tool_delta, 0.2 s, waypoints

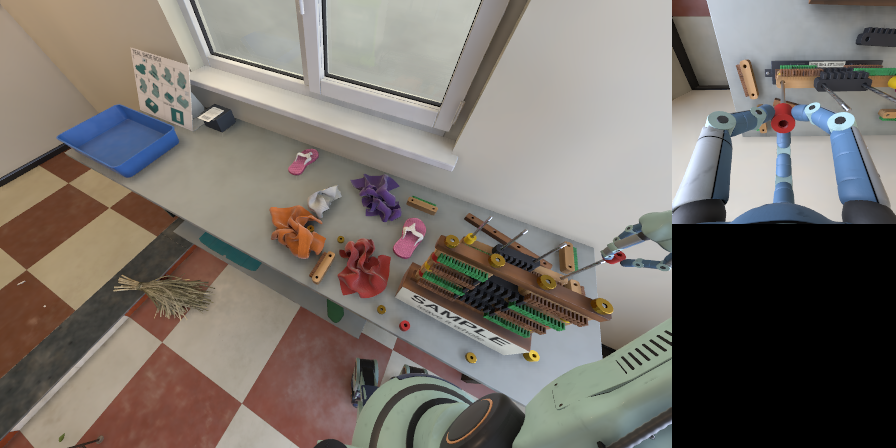R 666 500 239, -2 100 -1, -52 0 85, 24, tips 0 -21 146, 16 9 146, -18 10 146. Base. Camera 774, 0 84 55, 100 0 0

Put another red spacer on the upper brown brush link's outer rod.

R500500508500500500485t500504498i493497497m506497497 B500500500
